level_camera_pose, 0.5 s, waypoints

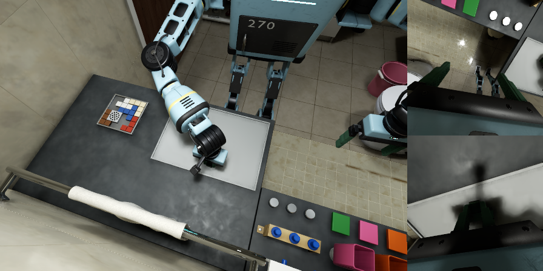R 5 776 267, 0 100 1, -93 0 37, 24. L 423 551 231, 0 100 0, -98 0 21, 110. Base. Camera 803, -2 90 44, 100 2 0
R501694317500600501407500537024 L606638308500600500402500521110 B500500500

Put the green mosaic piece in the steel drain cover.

R494687320500600500403500525012 B501500500
